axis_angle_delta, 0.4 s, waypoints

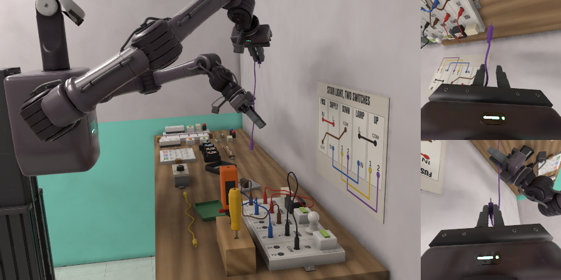R 649 89 483, 37 65 -67, -87 50 0, 10. L 667 153 255, 57 -37 -73, 42 90 -13, 24. Base. Camera 338 -1224 546, 11 97 -23, 99 -12 -5

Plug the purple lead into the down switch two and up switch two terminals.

right position: 0.1 0.0 0.0; gripper: 0.0
left position: 0.0 0.0 -2.9; rotation: 0.06 0.92 -0.40 0.5
base: 0.0 0.0 0.0
